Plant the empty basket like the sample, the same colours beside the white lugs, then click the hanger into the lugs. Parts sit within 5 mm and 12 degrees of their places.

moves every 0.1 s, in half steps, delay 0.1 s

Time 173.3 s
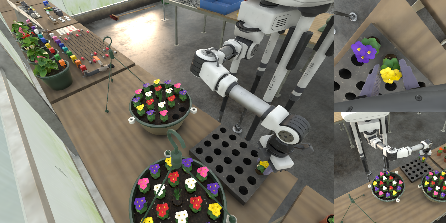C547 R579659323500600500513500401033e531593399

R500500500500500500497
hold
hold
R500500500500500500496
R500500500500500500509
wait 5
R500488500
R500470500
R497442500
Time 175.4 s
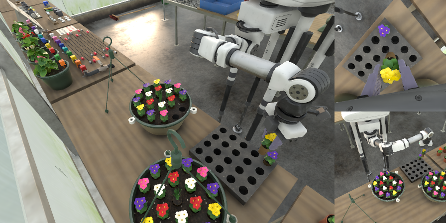C547 R571621332500600500513499401033e527574412

R425464575
R421480579e454488594
R419488581
R418494582
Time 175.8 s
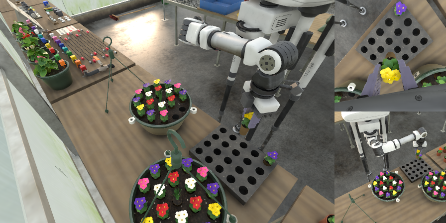C547 R556614348500600500513500401033e518572431

R418498582500500500500
R419500581
R419500581
R419500581
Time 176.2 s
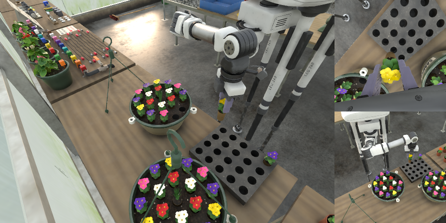C547 R539614365500600500513500401033e512575451

R419500581
R419502581
R418502579
R425504575
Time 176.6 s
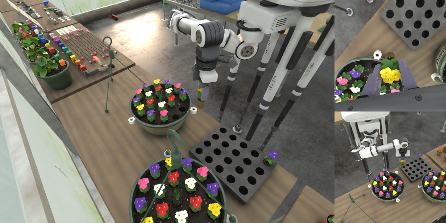C547 R523614381500600500513500401033e510579470

R433506566
R451508548
R469508529
R488506513
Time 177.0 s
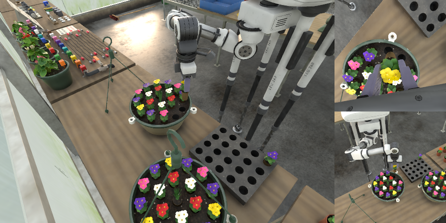C547 R511615394500600500513500401033e510583480

hold
R500500500
hold
R500502500
R501512499e501498504
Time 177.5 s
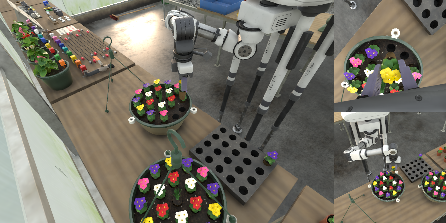C547 R510616395500600500513500401033e510583481

R501528499e506490511
R501552499e507490515
R501570499e500510514
R503570500e495524509
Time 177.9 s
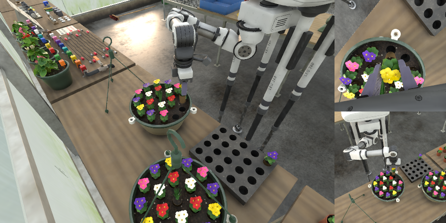C547 R510625394500600500513500401033e511583483

R503558500e493526507
R501544499e494522506
R501536499e496518504
R500534500e496518501
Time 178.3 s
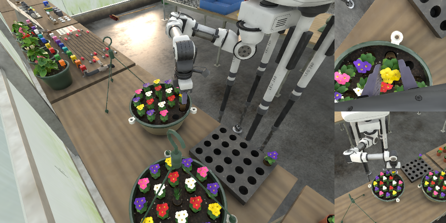C547 R510636394500600500513500401033e510587483

R500534500e496516501
R500526500e497512503
R500518500499500499510e499510504
R500508500499500499506e500504503
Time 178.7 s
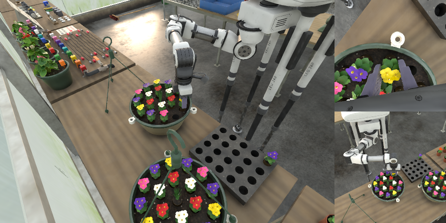C547 R510641394500600500513500401033e509590484

hold
hold
hold
hold
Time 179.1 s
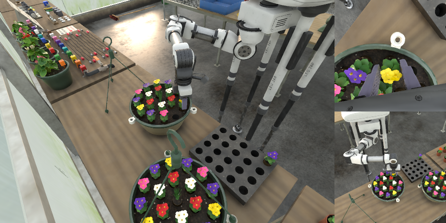C547 R510641394500600500513500401039e509590484

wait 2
R500488500
R501472499
R508446494
R521432484500500500503
R547442462
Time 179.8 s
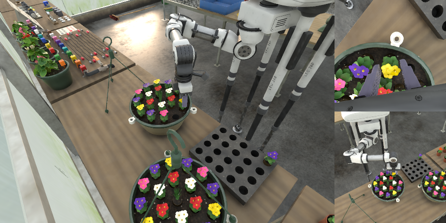C547 R511634393500600500513500401039e510585482

R574464443
R591482432
R592490430
R592496430
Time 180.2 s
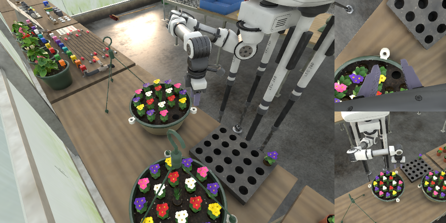C547 R526627382500600500513500401042e509579467

R592498430500500500500
R593498429
R591500429e514500396
R591500429500500500500e514518391
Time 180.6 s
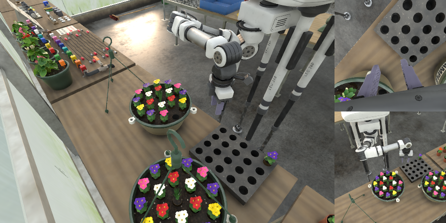C547 R545626367500600500513500401042e512576447

R591502429
R593504429
R593506429
R592512430
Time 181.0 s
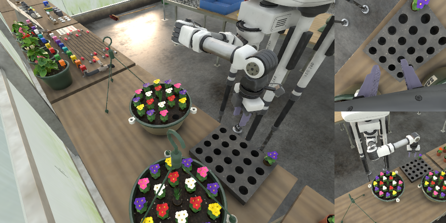C547 R564627352500600500513500401042e518577426

R589522430
R585538435
R580552441
R564566454
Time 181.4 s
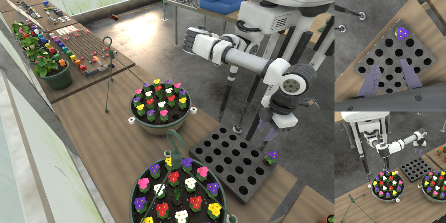C547 R582632338500600500513500401042e529579408

R543574467
R522562483
R508544494
R501520499
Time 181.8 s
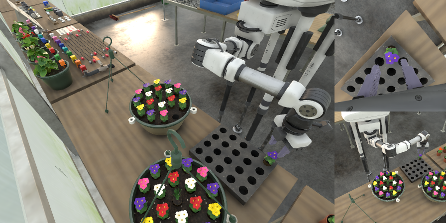C547 R590645332500600500513500401042e532585401

hold
R500500500
hold
R500502500
R500512500
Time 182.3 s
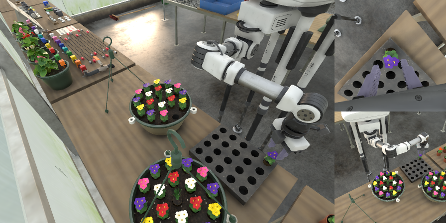C547 R590647332500600499513499401042e532586401

R501524499500500500497
R503542500
R501550501
R501546501
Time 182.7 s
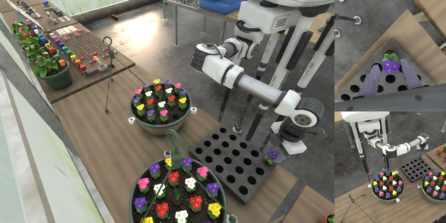C547 R590655332500600500513500401042e532589400

R500532500
R500516500500500500497
hold
R499500499500500500497
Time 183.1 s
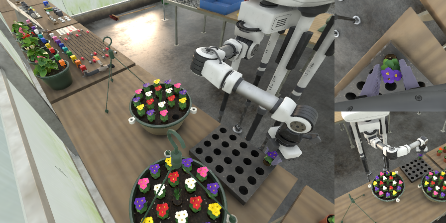C547 R590659332500600500513500401036e531591399

hold
hold
hold
R500486500
R500470500
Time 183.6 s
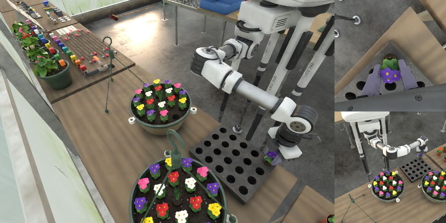C547 R590658332500600500513500401033e531591399

R500440500
R499416501
R494396503
R487390504
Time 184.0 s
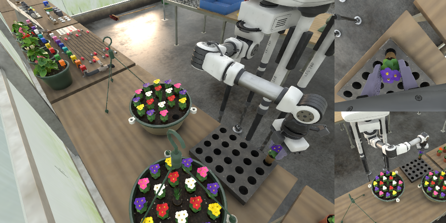C547 R590643332500600499513499401033e532584401

R473392513
R455400523
R436414535
R422430544
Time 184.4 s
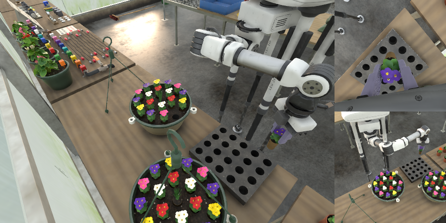C547 R582622337500600499513499401033e529575409

R410450550
R403466554
R401482557
R398490557
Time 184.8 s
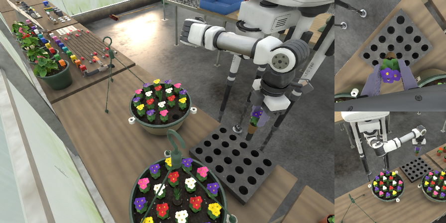C547 R563614348500600499513499401033e520573426

R398496557
R398498557
R401500557
R399500556
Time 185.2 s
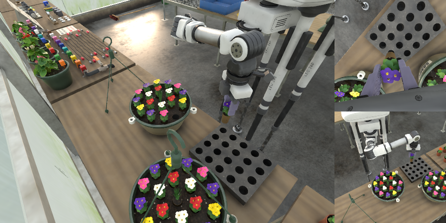C547 R542613360500600500513500401033e513576443

R399500556
R398502557
R398502557
R399502556500500500500
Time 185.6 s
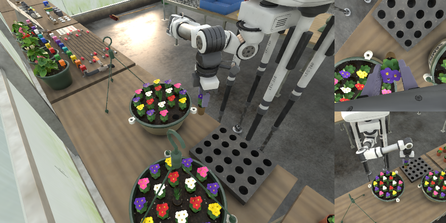C547 R521614372500600500513500401033e509580458

R405504553
R417506548e500506550
R440508534e505490538
R464508520e509478525
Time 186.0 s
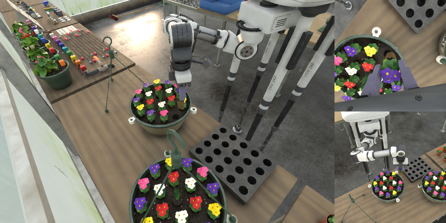C547 R504615382500600500513500401033e509582468

R483504509e509480514
hold
hold
R500500500
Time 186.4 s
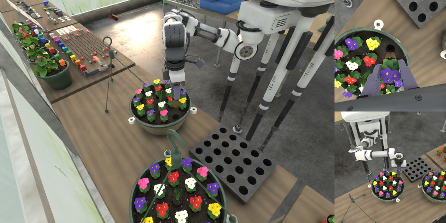C547 R502615383500600500513500401033e510579470

R500502500
R500514500
R500530500
R500554500
R500572500
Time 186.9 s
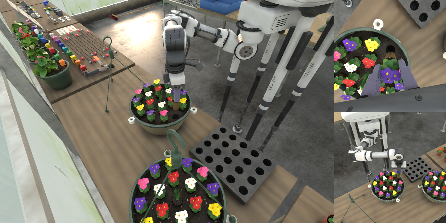C547 R502621383500600500513500401033e509582470

R501572501
R500558500
R500544500
R500538500
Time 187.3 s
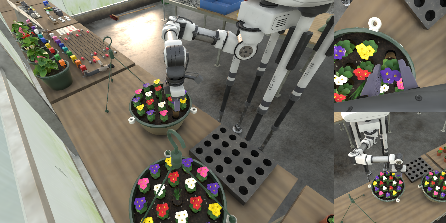C547 R502634383500600500513500401033e507588472

R500536500
R500534500
R501526499
R500518500500500500506
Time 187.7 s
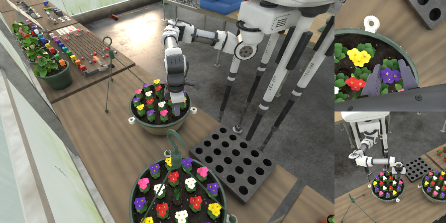C547 R502641383500600500513500401033e507591472

hold
hold
hold
hold
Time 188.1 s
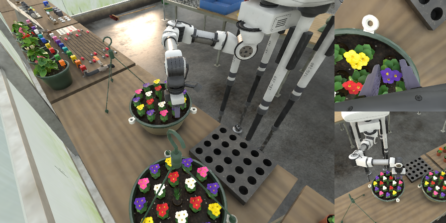C547 R502642383500600500513500401039e506592472

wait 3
R500488500
R500472500
R499444501
R494422506501500501517
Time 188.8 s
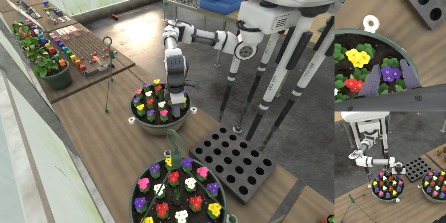C547 R502638383500600500513500401039e507589472

R478410520504506510500
R458412540509510520500
R438428562513518532500
R422446575518522542500
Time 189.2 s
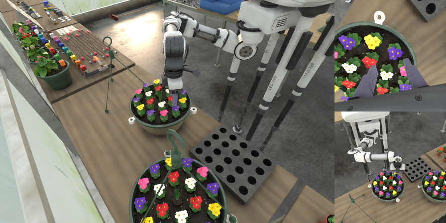C547 R496620389491599504508505400056e511578475

R414464584519524549500
R411474587517524552500
R410484588514524552500
R410488588512524554500e514498546
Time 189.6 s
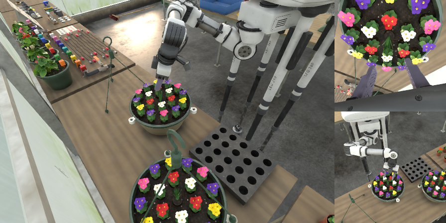C547 R479613406460590520487516402056e518568484

R411490587509522554500e509510548
R414492586508520555500e512508548
R414490586507518556500e508520547
R415490585504516557500e507526548
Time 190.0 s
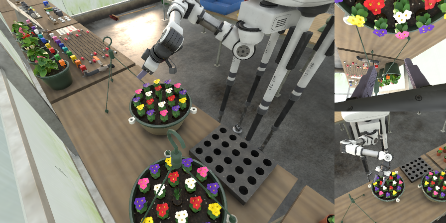C547 R461611424434567534466514407056e520570493

R414492584502512555500e512518545
R417492584504510551500e516508541
R425492578502506535500e516508538
R435496568500504520500e515510536
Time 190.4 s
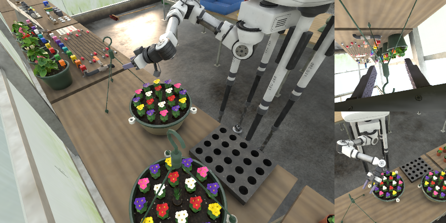C547 R444609442418539542455502411056e522573502

R451498550
R469500532
R486500514
R496500504
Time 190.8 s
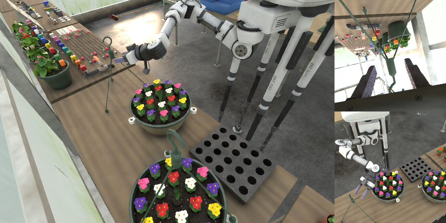C547 R435608451417534543454500411056e524574505

hold
hold
R493500504
R482500510
R465500522
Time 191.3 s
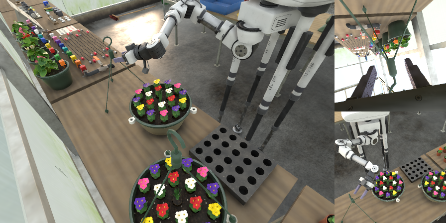C547 R434608452417535543454500411056e524575506

R452498526
R452498526
R461500521500500500460
R472500515500500500460
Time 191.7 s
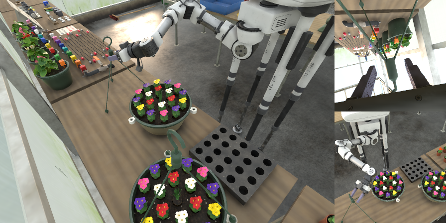C547 R426608457417535543454500411056e523576506

R480500509500500500460
hold
R496500501501500501460
R500500500501500501471
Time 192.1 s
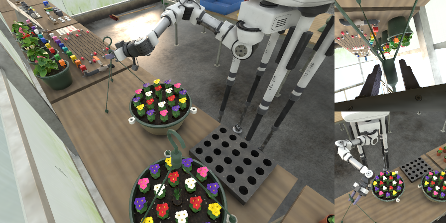C547 R422608459417535543454500411022e523577506

hold
hold
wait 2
R500488500
R500472500e504496504
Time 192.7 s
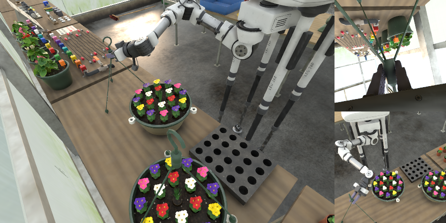C547 R422608459417534544454501411020e523576505

R500442500499498501500e503506508
R500420500499496499500e504504510
R500404494499488496500e507504515
R503398489500480494500e515494520
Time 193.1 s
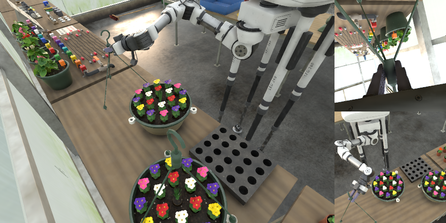C547 R422596459416535542456500410020e524577508

R505410483498470493500e519496524
R508420480498466493500e515508525
R511430474498462493500e512512522
R514434469498462493500e512502517
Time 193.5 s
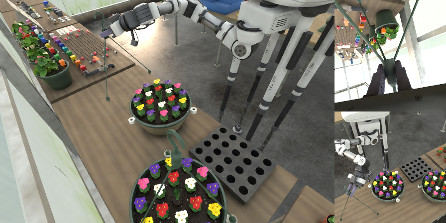C547 R424578455412540523475501403020e527577512

R519440463498462493500e512494511
R525446457500462494500e509494508
R532456450500462494500
R536464443499462496500
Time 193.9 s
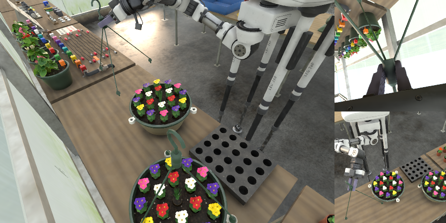C547 R428566447411545499502502400020e529576514

R538476437499462496500
R541488434499462499500
R545496433499462499500
R548498435497462500500
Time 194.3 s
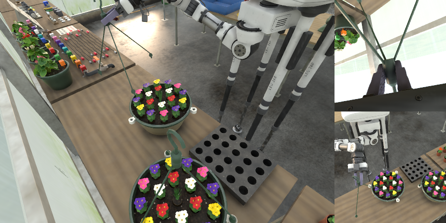C547 R436562434415547475529501404020e529578515

R553500440497460500500e487536504
R555500442497462500500
R558500445496462501500
R563498449496462501500
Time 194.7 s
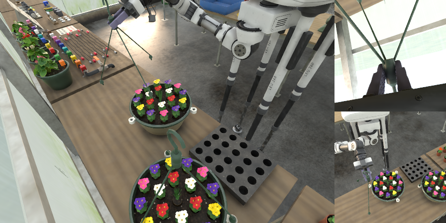C547 R447562421425546453553499415020e527585516

R566498455496462504500
R567498459496462504500
R569500461494462506500
R570502462494462506500
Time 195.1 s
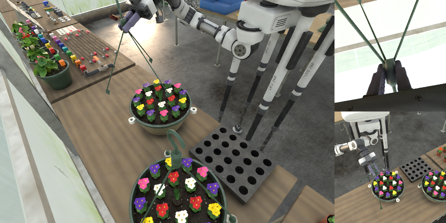C547 R460561412439542433574499432020e525592517

R573506462492462506500
R574512463492464506500
R573528465494470506500
R566542469496478504500
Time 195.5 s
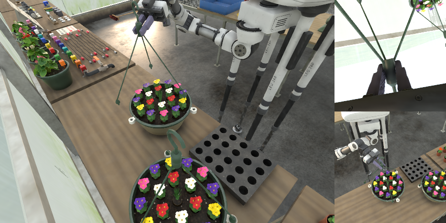C547 R475563404457536417588499453020e523603517

R546548478497488503500
R525546488497494500500
R510538496
R504528499
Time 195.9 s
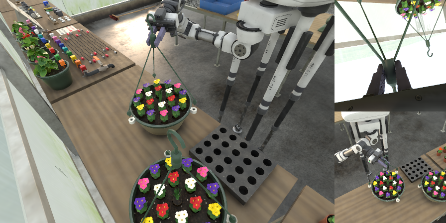C547 R483573400463534413592500461020e524611518

hold
R500504500
hold
hold
hold
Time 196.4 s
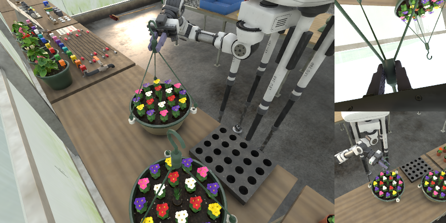C547 R483575400463534413592500461020e524612518

R499504504500502500500
R496508507501504501500
R496510510
R497512509
R497514506500502500500
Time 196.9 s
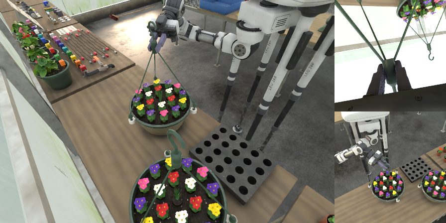C547 R483577401461534414591501459020e525613520

R499514501
R500514500
R500514500
hold
